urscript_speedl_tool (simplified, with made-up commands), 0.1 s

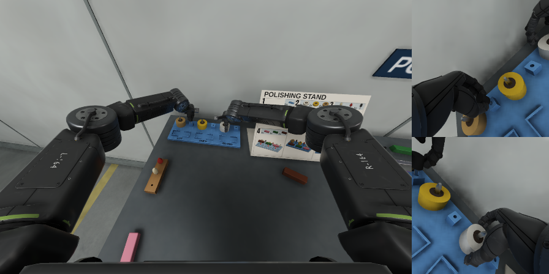R 104 511 545, -2 100 3, -1 -4 100, 66, tips 12 0 104, 20 79 105, 5 78 105, -9 33 56, -18 33 50. L -83 488 572, 0 100 0, -20 0 -98, 12, tips 12 -28 104, 20 -53 104, 5 -52 105, -9 -36 47, -18 -35 43. Base. Head 0 48. Camera 559, 0 75 67, 100 0 0

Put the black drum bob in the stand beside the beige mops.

right: speedl(in_tool([0.000, 0.000, 0.000, 0.00, 0.00, 0.00]), a=5)
right: rq_move(45)
right: set_thumb([0.000, 0.000, 0.000])
right: set_index([0.000, 0.000, 0.000])
right: set_middle([0.000, 0.000, 0.000])
right: set_ring([0.000, 0.000, 0.000])
right: set_little([0.000, 0.000, 0.000])
left: speedl(in_tool([0.001, 0.004, 0.009, 0.00, 0.00, 0.00]), a=5)
left: rq_move(255)
left: set_thumb([0.000, 0.000, 0.000])
left: set_index([0.000, 0.000, 0.000])
left: set_middle([0.000, 0.000, 0.000])
left: set_ring([0.000, 0.000, 0.000])
left: set_little([0.000, 0.000, 0.000])
set_base([0.000, 0.000, 0.00])
set_head([0.00, 0.00])
